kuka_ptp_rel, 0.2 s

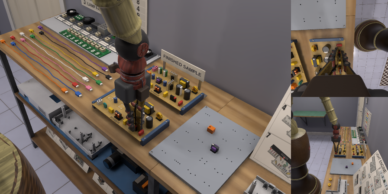R joints 9 18 44 97 0 21 87, 504 -74 32, 0 0 -100, -99 11 0, 5. Torso joints 261. Camera 45 -475 668, 60 46 -65, 62 -78 1

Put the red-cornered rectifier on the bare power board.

PTP_REL {A1 0.05, A2 -0.09, A3 -0.06, A4 0.03, A5 0.08, A6 0.12, A7 -0.11}
GRIP(20.0)
